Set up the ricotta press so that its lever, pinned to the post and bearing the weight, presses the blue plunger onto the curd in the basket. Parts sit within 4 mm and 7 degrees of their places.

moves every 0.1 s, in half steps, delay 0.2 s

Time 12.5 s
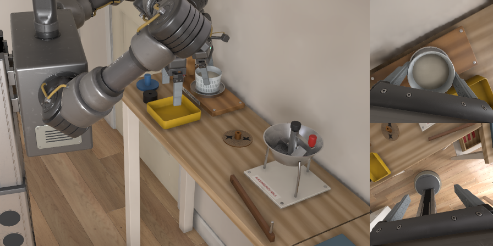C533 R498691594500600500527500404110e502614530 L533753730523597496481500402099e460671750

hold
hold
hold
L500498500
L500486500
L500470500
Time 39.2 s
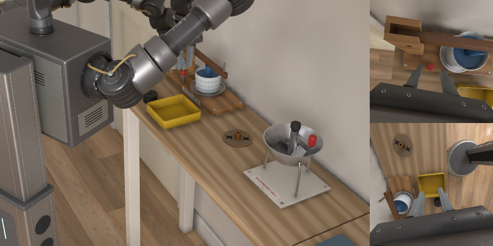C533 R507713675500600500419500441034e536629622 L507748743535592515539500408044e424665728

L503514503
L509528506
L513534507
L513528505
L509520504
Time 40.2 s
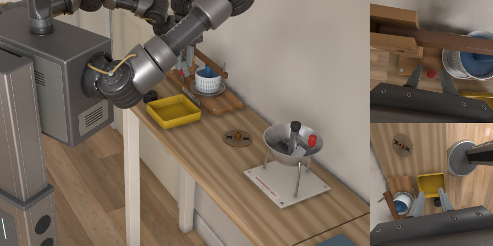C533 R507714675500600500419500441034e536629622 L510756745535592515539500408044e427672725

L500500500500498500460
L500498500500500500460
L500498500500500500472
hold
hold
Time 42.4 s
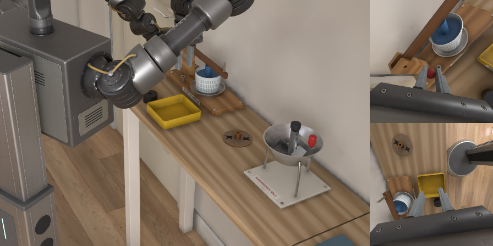C533 R507714675500600500419500441034e536629622 L505742744562574525460558429020e410657737

L489494501550546496500e465522526
L489494503552542497500e465524524
L489494503552540497500e468526523
L489494503556540497500e465534524
L487494503558538498500e463538524
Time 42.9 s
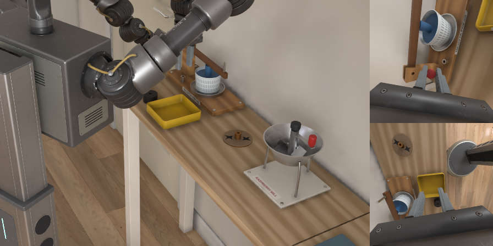C533 R507714675500600500419500441034e536629622 L502741744575561527442579481020e401662743

L486494505557536496500e459538523
L486494507559534496500e457546522
L485494509561532497500e458556520
L487494509560528498500e456554520
L490494514554524497500e466546514
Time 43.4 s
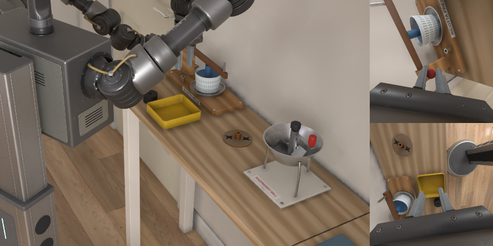C533 R507714675500600500419500441034e536629622 L498739745585544529447573542020e391671749

L498494518546520497500e475538508
L509496521529512499500e484536504
L521498522
L521500515
L515500508
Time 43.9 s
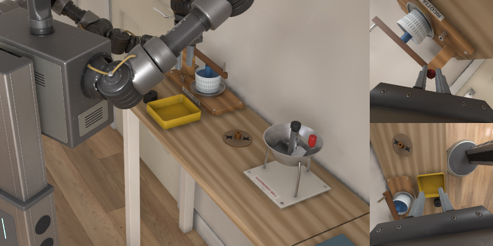C533 R507714675500600500419500441034e536629622 L498738750590533529457551575020e383683752

L509500504
L506500501
L502500500
hold
hold
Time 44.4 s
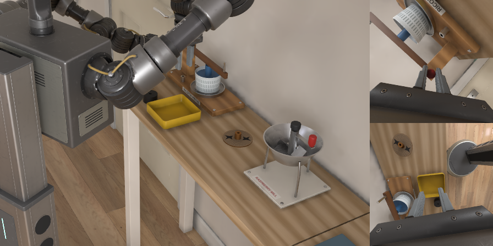C533 R507714675500600500419500441034e536629622 L501738752590533529457551575020e385684751

L502500500
L505500503
L509498504
L511498505
L511500505
L509500504
L509500504
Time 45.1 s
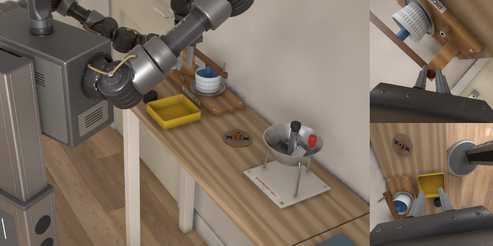C533 R507714675500600500419500441034e536629622 L503738753590533529457551575020e386684751

L511500507
L511500507
L509498506
L500500500
hold
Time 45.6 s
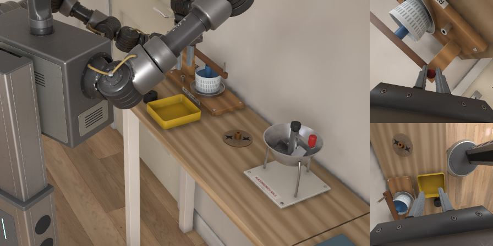C533 R507714675500600500419500441034e536629622 L506738754590533529458551575020e388685750

hold
hold
hold
hold
R524512512500502500500
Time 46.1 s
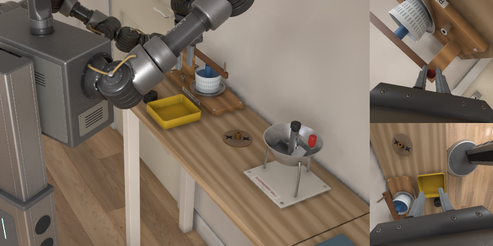C533 R507714675500600500419500441034e536629622 L506738754590533529457551575020e388685750

R552524523500504500466
R576536535500506500500 L500500500500502500500
R588542543500506500500
R594546544500506500500
R594546544500508498500
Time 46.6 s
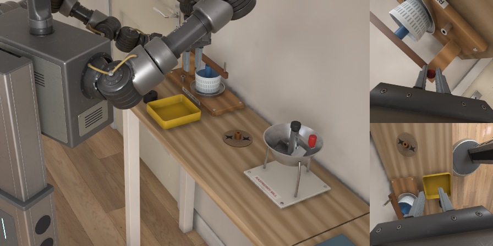C533 R516718680500600499418499443030e538633624 L506738754590533529458551575020e388685750

R594544546500508498500
R592544545502508499500
R581544547502506499500
R563542545500504498500
R532532539500502498500
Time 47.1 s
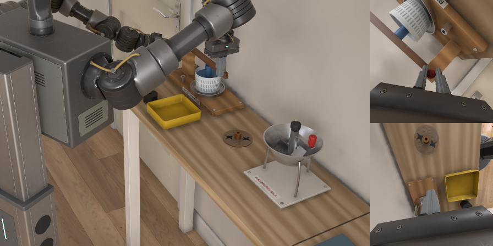C533 R541730692499600499414499449000e539644633 L505738754590533528458551575020e388685750

R505522528
R494512517
R494506509
hold
hold
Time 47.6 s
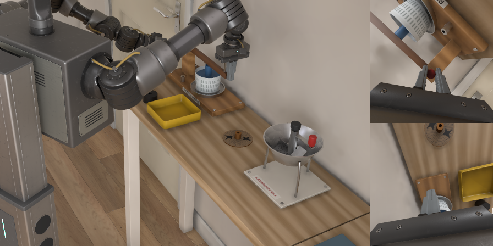C533 R548738701500600499413499451000e535651642 L506738754590533528458551575020e388685750

hold
hold
R497498503
R496498507
R494500509
hold
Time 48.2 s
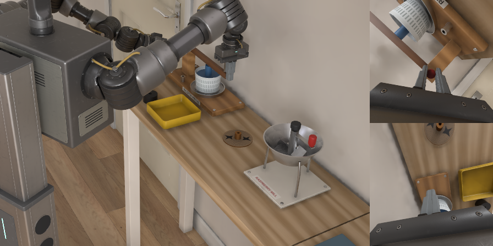C533 R548738701500600500413500451000e535651643 L506738754590533528458551575020e388685750

R497500503
R499500504
R497500505
hold
R500500500
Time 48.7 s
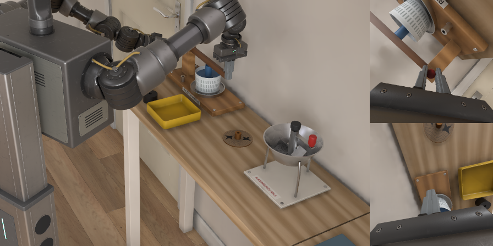C533 R547738703500600499413500451000e534652644 L506738754590533528458551575020e388685750

hold
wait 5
R500498500 L502500500
L505500503
L507500504
L509500504
